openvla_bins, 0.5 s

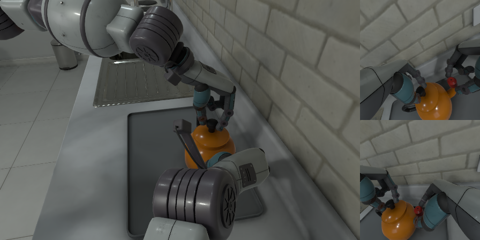R 104 96 527, -12 14 98, 98 -12 14, 19, tips 21 31 153, 23 86 154, 8 54 93. L 81 3 593, 4 78 62, -95 21 -21, 1, tips 6 -42 153, 40 -71 155, 9 -56 87. Camera 520, -1 -79 -62

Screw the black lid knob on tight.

128 128 128 128 128 128 40 128 128 128 128 128 128 128 128 128 128 128 128 128 128 128 40 144 138 129 114 119 128 128 128 128
